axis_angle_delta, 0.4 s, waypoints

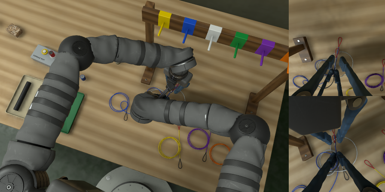R 503 56 36, 48 -11 -87, -23 -97 0, 1. L 562 41 51, -3 1 -100, -20 -98 0, 17. Camera 178 -36 1142, 26 15 -95, 44 -90 -2

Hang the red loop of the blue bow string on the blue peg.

right position: -2.2 0.3 0.9; rotation: -0.10 -0.25 0.96 4.4; gripper: 0.0
left position: 0.5 1.3 0.6; rotation: -0.01 0.00 1.00 14.9
